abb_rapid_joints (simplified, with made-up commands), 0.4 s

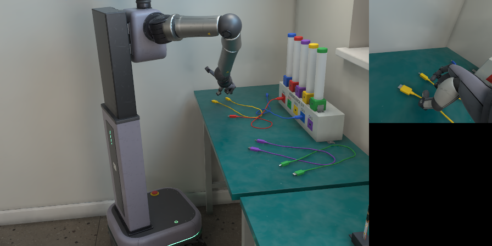R joints 105 55 23 124 -38 22 -13, 380 -84 56, -11 54 -84, 98 22 1, 16, tips 13 19 90, 14 60 91, 5 36 62, -8 34 55. Torso joints 814. Base. Camera -521 -1649 653, 37 85 -38, 90 -42 -5
MoveAbsJ [105.0,54.5,23.2,123.6,-38.2,21.5,-13.0], v10, fine, tool0;
g_MoveTo 16.1;
Set_thumb [13.4,19.4,90.5];
Set_index [13.9,59.7,91.4];
Set_middle [5.4,36.4,62.1];
Set_ring [-8.5,33.8,55.3];
Set_torso [813.7];
Set_base [0.0,0.0,0.0];

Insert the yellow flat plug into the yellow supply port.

MoveAbsJ [96.9,49.7,28.8,119.6,-41.7,21.0,-11.5], v100, fine, tool0;
g_MoveTo 16.3;
Set_thumb [13.4,19.3,90.5];
Set_index [13.7,60.4,91.1];
Set_middle [5.4,37.2,61.9];
Set_ring [-8.4,33.9,55.8];
Set_base [0.1,0.0,0.0];
